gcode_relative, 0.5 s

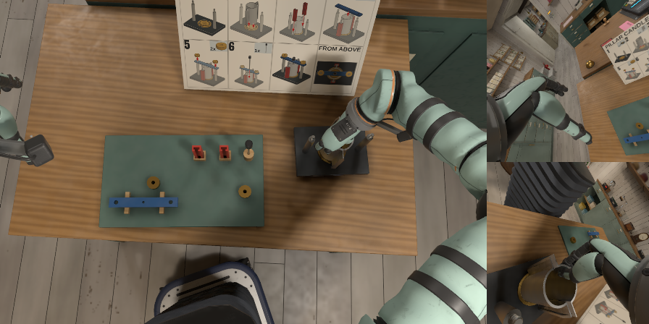R 384 -424 971, 6 -5 -100, -20 98 -6, 0, tips 13 34 104, 18 44 106, 3 44 105. L 467 30 1350, 0 0 -100, -100 0 0, 81, tips 13 10 103, 18 -89 104, 3 -90 105. Base. Camera 226 -174 1829, 21 -7 -98, -32 -95 0

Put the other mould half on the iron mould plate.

T1 G91 G1 X0.0 Y-0.5 Z-9.8
